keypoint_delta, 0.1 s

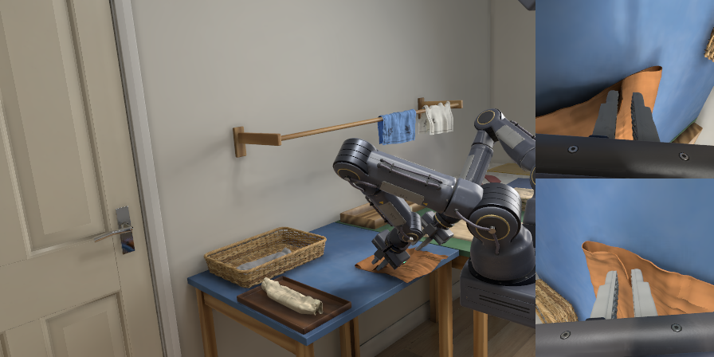R 474 600 1546, -55 74 39, 49 66 -57, 14. L 303 597 1404, -29 73 62, -48 -67 56, 14. Base. Camera 631, -2 20 98, 100 9 0

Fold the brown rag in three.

R511493487501501500501501500 L511494487 B500500500
